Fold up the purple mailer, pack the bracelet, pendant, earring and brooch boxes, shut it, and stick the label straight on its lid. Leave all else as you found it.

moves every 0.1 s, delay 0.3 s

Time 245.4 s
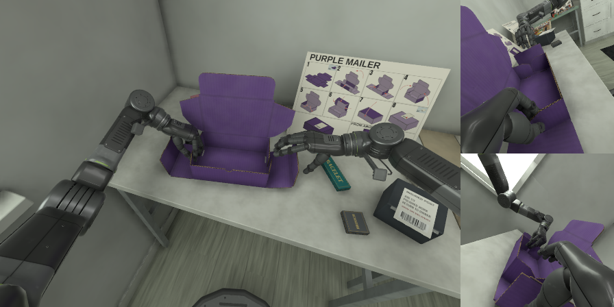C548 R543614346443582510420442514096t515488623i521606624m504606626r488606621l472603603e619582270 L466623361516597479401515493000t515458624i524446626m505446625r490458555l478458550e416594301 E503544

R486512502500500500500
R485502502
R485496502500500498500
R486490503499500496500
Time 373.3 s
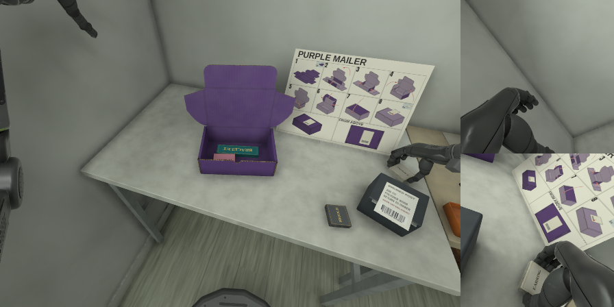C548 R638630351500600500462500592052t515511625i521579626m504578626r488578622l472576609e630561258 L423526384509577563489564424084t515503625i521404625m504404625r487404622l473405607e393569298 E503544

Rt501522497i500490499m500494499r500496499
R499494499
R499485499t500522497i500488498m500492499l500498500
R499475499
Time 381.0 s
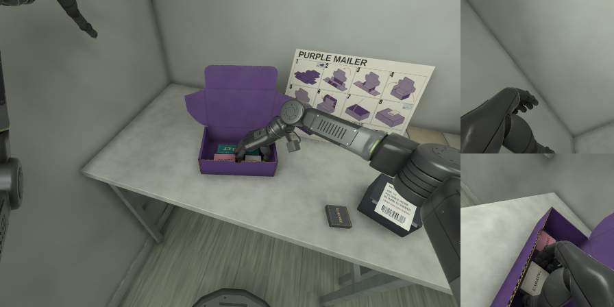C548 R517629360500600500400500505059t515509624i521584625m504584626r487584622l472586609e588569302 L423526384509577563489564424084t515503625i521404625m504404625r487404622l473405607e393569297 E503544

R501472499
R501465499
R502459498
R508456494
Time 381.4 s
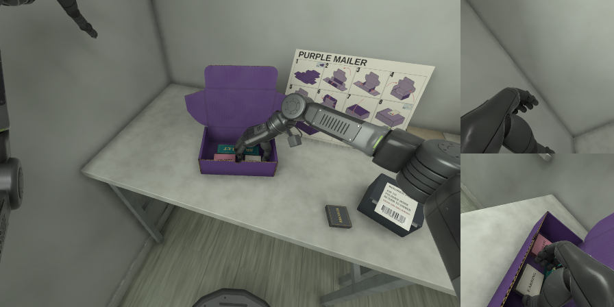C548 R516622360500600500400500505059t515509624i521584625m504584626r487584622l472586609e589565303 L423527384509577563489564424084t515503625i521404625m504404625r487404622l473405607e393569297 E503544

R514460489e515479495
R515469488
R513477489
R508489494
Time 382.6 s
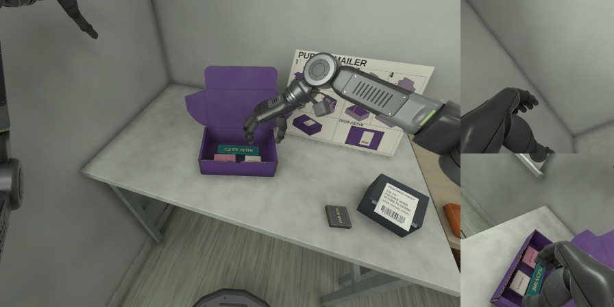C548 R523598356500600500400500505060t515509624i521584625m504584626r487584622l472586609e598554299 L423527384509577563489564424084t515503625i521404625m504404625r487404622l473405607e393569297 E503544

R538504466503501499500
R542505463504501499500e541500459
R542505463504501500500e539498455
R543505461504501500500
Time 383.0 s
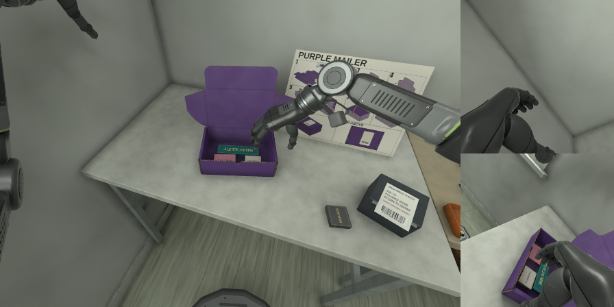C548 R532600347500600503400500506081t515499624i521594625m504594626r487595622l472596606e611555289 L423527384509577563489564424084t515503625i521404625m504404625r487404622l473405607e393569297 E503544

R542505462503501500500
R542505462503501500500
R542505462503501500500
R542505463504501499500
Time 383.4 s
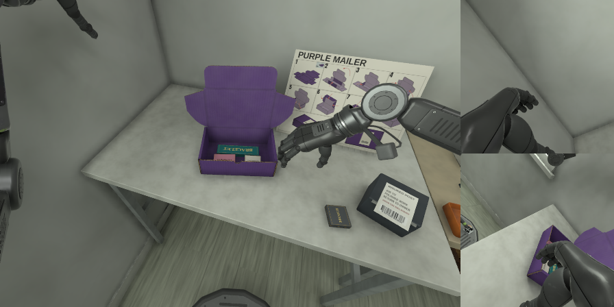C548 R550602332501599510400500507081t515498624i521595625m504595626r487595622l472596606e626555269 L423526384509577563489564424084t515503625i521404625m504404625r487404622l473405607e393569298 E503544

R537507467503501499500
R528510474502501500500
R518515483
R509520492
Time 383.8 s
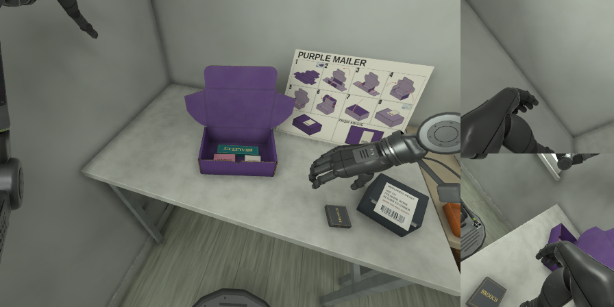C548 R568604318502599516400500509081t515498624i521595625m504595626r487595622l472596606e635554245 L423526384509577563489564424084t515503625i521404625m504404625r487404622l473405607e393569298 E503544

R502517498500500499500
R500509500
R499501500
hold
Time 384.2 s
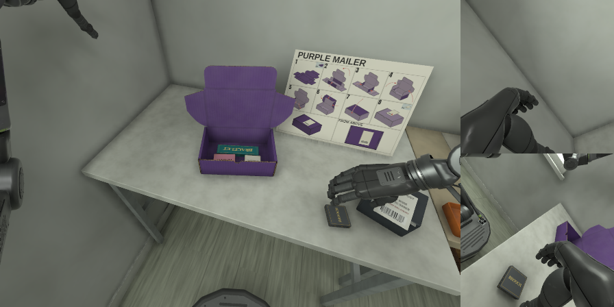C548 R574611312501599517400500510081t515498624i521595625m504595626r487595622l472596606e636553239 L423526384509577563489564424084t515503625i521404625m504404625r487404622l473405607e393569298 E503544

hold
hold
hold
R499499500
R498499500
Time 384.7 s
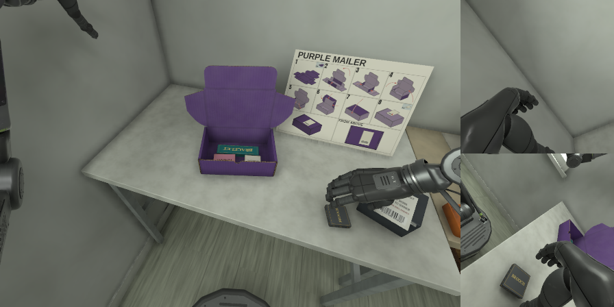C548 R574613312502598517400501510081t515498624i521595625m504595626r487595622l472596606e636553239 L423526384509577563489564424084t515503625i521404625m504404625r487404622l473405607e393569298 E503544

hold
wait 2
R499504497507500498500t500505500i500494500m500495500r500496500l500494503
R498510494513500496500
R497513493514499495500t500505500i500495500m500495500r500496500
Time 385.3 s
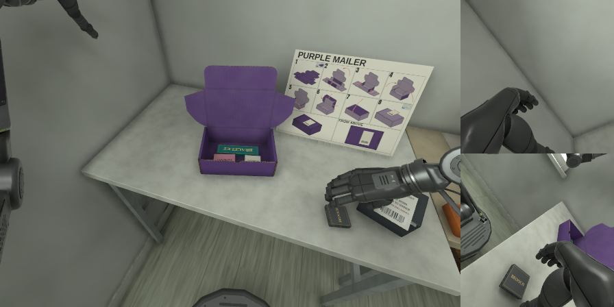C548 R574613312502598517400501510081t515498624i521595625m504595626r487595622l472596606e636554239 L423526384509577563489564424084t515503625i521404625m504404625r487404622l473405607e393569298 E503544

R497514494512499496500t500502500m500499500r500496500
R498517496507500497500t500508500i500495500m500498499
R499518498503500499500t500502500i500499500m500499500
R500517500t500508500i500497500m500497500
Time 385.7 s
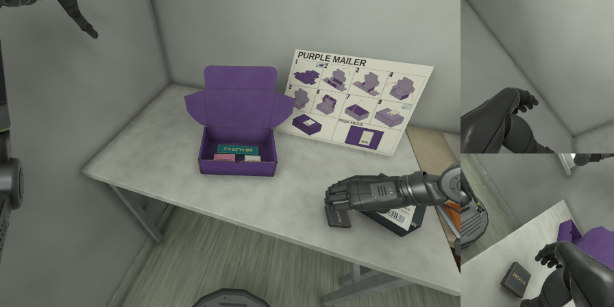C548 R573617311507594533401504509070t515503624i521588625m504589626r487591622l472590609e636553234 L423526384509577563489564424084t515503625i521404625m504404625r487404622l473405607e393569298 E503544

R500515500t500498500i500502500m500499500
R500512500
R500511499m500501500
R500511499
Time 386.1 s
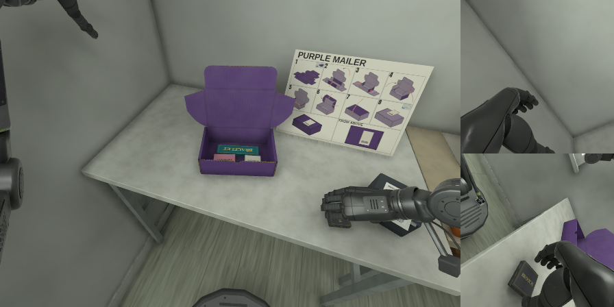C548 R573624311509593537401505510061t515510624i521585625m504587625r488588622l472590609e636554234 L423526384509577563489564424084t515503625i521404625m504404625r487404622l473405607e393569298 E503544

R499511499
R499507499
hold
hold
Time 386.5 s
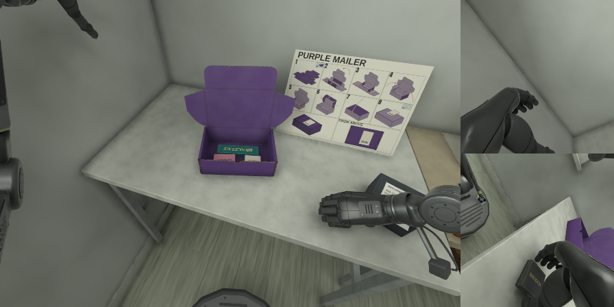C548 R573629311508593537401505510066t515506624i521587625m504588625r488588622l472590609e636555236 L423526384509577563489564424084t515503625i521404625m504404625r487404622l473405607e393569298 E503544

Ri501503500
hold
Rt500505500i501494500m500495500r500496500l500495500
hold
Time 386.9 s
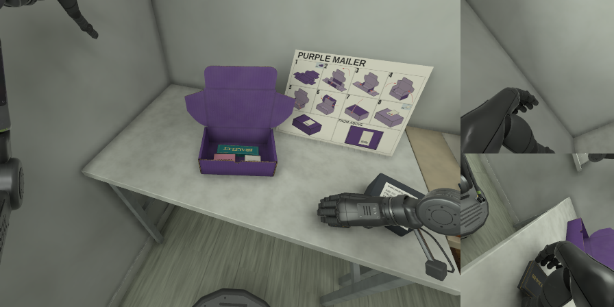C548 R573630311507593537401504510066t515506624i520586625m504588625r488588622l472590609e636555236 L423526384509577563489564424084t515503625i521404625m504404625r487404622l473405607e393570298 E503544

Rt500505500m500495500r500496500l500496500
Rt500504500i501494501m500495500r500495500l500495500
Rt500504500m500495500r500495500l500495500
Rt500504500m500495500r500495500l500495500
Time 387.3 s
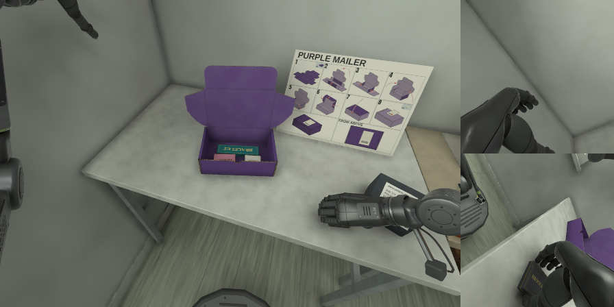C548 R572630311507593537401504509058t515510624i520584625m504583625r488584622l472585609e636555236 L423526384509577563489564424084t515503625i521404625m504404625r487404622l473405607e393569298 E503544

Rt500499500m500501500r500495500l500495500
Rm500501500r500494500l500495500
Rr500494500l500495500
Rt500501500i501500500r500498500l500499500
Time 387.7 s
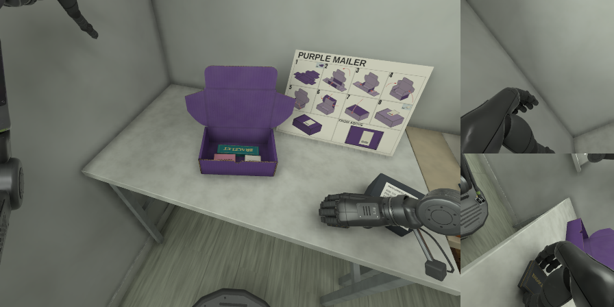C548 R572630311507593537401504509054t515512625i520583626m504580626r488578622l473578609e636555236 L423526384509577563489564424084t515503625i521404625m504404625r487404622l473405607e393569298 E503544

Rt500508500i501496500m500497500r500503500l500504500
hold
R503499500t500508499i501494500m500496499r500502500l500502500
R503491500t500508499i501492500m500494499r500498499
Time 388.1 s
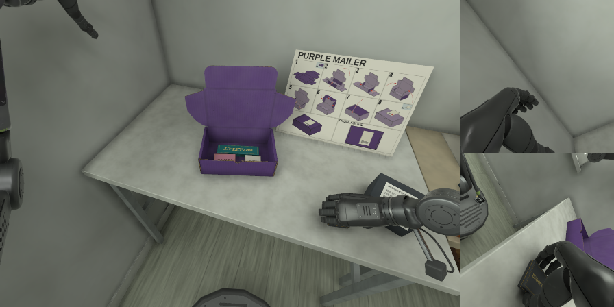C548 R572630311507593537401504509054t515513625i520584625m504580626r488574622l473576609e636555236 L423526384509577563489564424084t515503625i521404625m504404625r487404622l473405607e393569298 E503544

R499481503t500510499m500493499l500498500
R492474506t500512499i500494500m500493499
R484470510t500514498i500494499r500499500
R478466515t500515497i500493499m500493498l500499500
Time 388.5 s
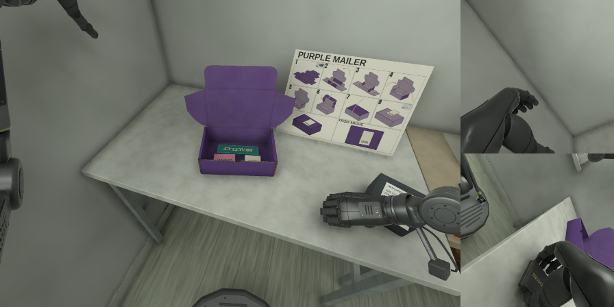C548 R572626311508593537401505510051t516515625i521581626m504580626r488574621l473577609e636554235 L423526384509577563489564424084t515503625i521404625m504404625r487404622l473405607e393569298 E503544

R473465520500502500500t501516497i500492499m500492498r500499500e496499531
R469466523500504500500t501517497r500499500e495499536
R466470525501508500500
R464479527501513500500t501519497i500490499m501491498r500498500
